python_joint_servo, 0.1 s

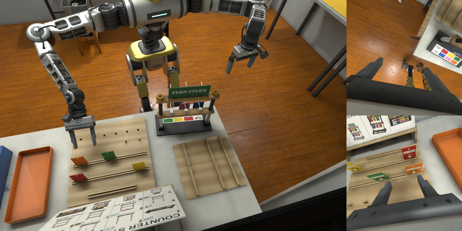R joints 93 86 -121 101 40 -28 61, 488 -493 105, 70 -14 -70, -19 -98 0, 68. L joints 90 57 -77 101 -87 103 -136, 444 278 253, 0 0 -100, 0 -100 0, 110. Torso joints 438. Base. Camera 980 -308 898, -51 24 -83, 39 92 3
right.servo_j([1.631, 1.493, -2.114, 1.757, 0.693, -0.482, 1.067])
right.gripper.move(0.068)
left.servo_j([1.573, 0.991, -1.342, 1.761, -1.525, 1.796, -2.366])
left.gripper.move(0.110)
torso.move(0.438)
base.move(0.000, 0.000, 0.000)

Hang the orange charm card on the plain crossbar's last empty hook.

right.servo_j([1.639, 1.481, -2.114, 1.631, 0.882, -0.399, 0.863])
